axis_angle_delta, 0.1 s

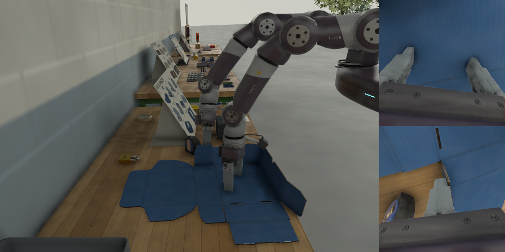R 584 -141 66, 7 33 -94, -2 94 33, 0. L 507 9 15, 0 0 -100, 41 91 0, 94. Base. Camera 629 847 505, 1 -94 -34, -100 0 -4

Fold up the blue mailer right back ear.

right position: 0.8 3.8 -0.4; rotation: 0.95 -0.29 -0.08 6.7
left position: -0.2 0.1 -1.1; rotation: 0.40 0.65 -0.65 0.3
base: 0.0 0.0 0.0
